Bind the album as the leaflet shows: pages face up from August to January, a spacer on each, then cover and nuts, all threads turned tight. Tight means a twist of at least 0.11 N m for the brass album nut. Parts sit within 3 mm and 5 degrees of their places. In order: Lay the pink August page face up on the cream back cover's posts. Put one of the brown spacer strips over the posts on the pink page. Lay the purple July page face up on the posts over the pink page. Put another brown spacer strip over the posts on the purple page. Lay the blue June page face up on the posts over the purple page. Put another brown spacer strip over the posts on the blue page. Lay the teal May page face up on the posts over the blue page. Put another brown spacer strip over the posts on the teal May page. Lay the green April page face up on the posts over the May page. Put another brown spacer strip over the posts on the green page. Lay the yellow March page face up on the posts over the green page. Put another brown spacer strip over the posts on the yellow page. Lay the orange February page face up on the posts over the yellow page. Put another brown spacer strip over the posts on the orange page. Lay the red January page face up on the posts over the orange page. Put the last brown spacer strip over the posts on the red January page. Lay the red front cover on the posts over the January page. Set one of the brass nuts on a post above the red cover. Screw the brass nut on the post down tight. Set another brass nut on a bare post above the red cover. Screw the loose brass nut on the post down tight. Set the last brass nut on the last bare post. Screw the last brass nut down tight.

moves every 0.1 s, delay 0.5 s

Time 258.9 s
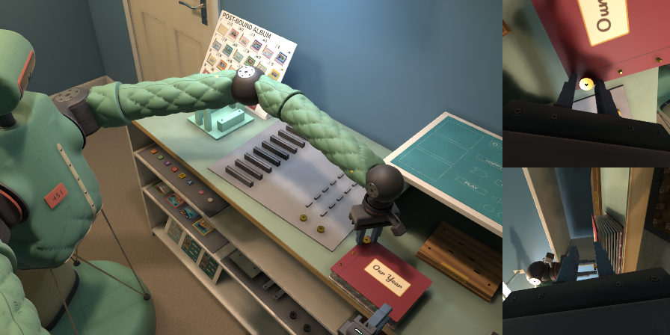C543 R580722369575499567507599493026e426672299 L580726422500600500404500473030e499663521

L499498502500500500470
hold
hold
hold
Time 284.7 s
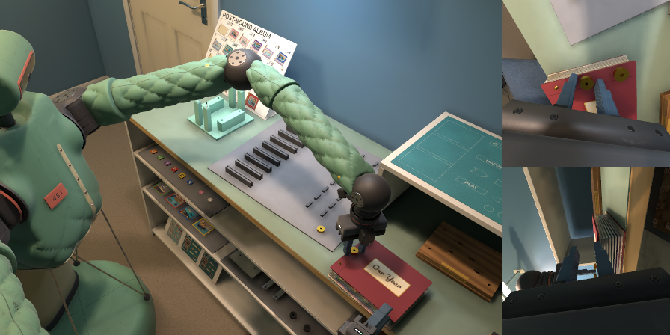C543 R580722369574499567507599493026e426672299 L570725413500600500598500522030e494646514

hold
hold
L499498501500523500500e504513491
L499498501500545500500
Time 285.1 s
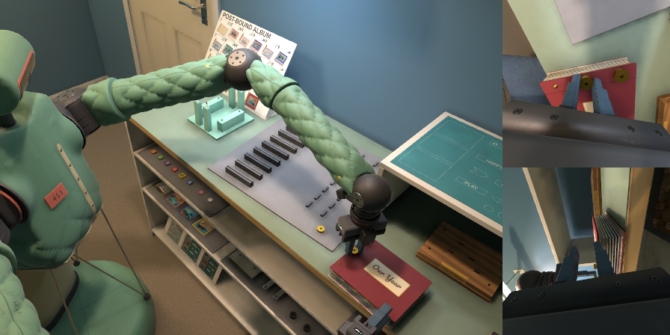C543 R580722369574499567507599493026e426672299 L570725413500600500597500524020e494646514

L499498501499554500500
L499498502499554500500
L499498502499555500500
L499499501500556500500
L499499501499556500500e505518492
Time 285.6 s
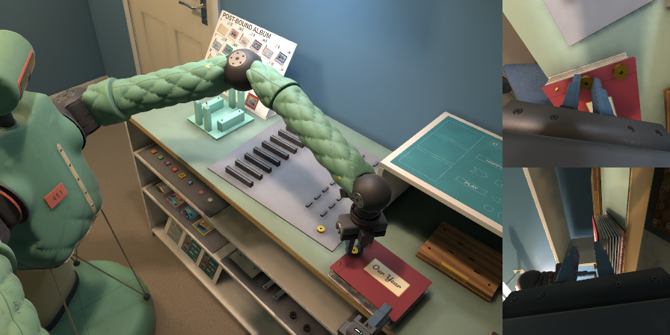C543 R580722369575499567507599493026e426672299 L570725413500600500600500502019e495647514

L499499501499556500500
L499499501499555500500
L499499501500556500500
L499499501499556500500
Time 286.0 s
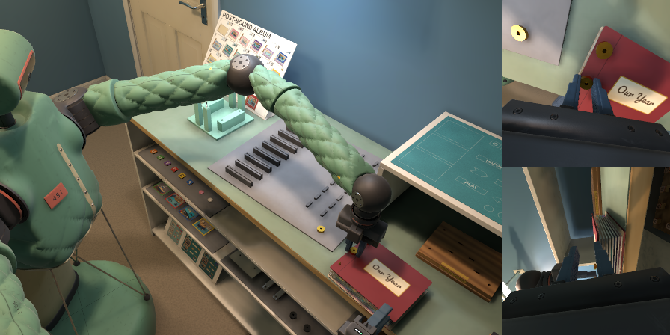C543 R580722369575499567507599493026e426671299 L570725413499600500573500431019e496651516

L499499501499556500500
L499499501499556500500
L499499501500556500500e503514490
L499499501500555500500
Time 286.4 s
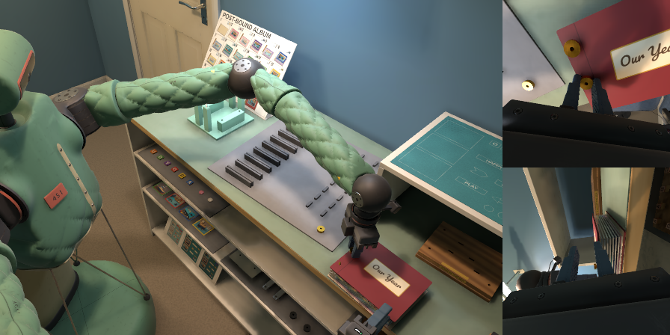C543 R580722369575499567507599493026e426671299 L570725413499600500501500400019e497655517

L499499501499557500500
L499499501499556501500
L499499501500555501500
L499499501500556500500
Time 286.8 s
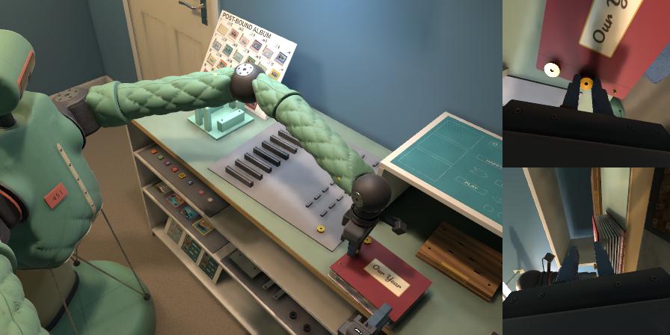C543 R580722369575499567507599493026e426671299 L570725413500600500429500430019e498660519

L499499501499556500500e502512492
L499499501500555501500
L499499501500556500500
L498499501500556500500
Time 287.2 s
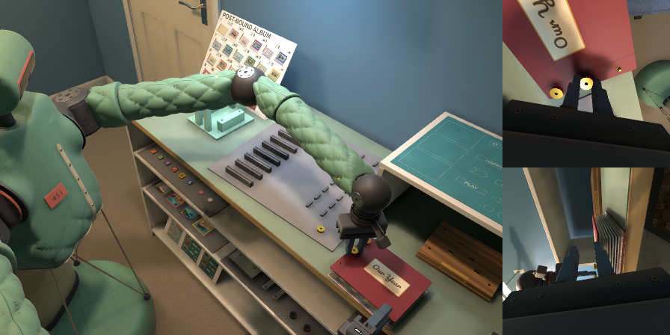C543 R580722369575499567507599493026e426672299 L570725413500600500400500503019e499663519

L499499501500555500500
L499499501500556501500
L499499501500556501500e501511490
L499499501500555500500
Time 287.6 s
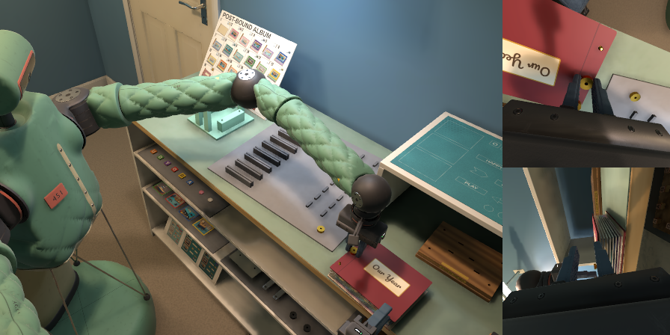C543 R580722369575499567507599493026e426672299 L570725413500600501433499574019e499665519

L499499501500551500511
L499499501500533500500
hold
hold
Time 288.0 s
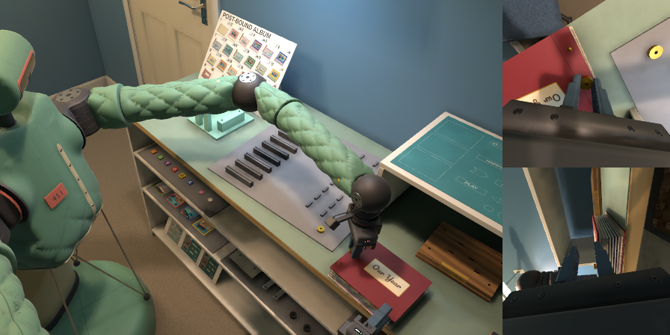C543 R580722369575499567507599493026e426672299 L570725413500600500507500600019e500668520

L499498501500496500500
L499498501500478500500
L499498501500457500500
L499498501500446500500e499499490
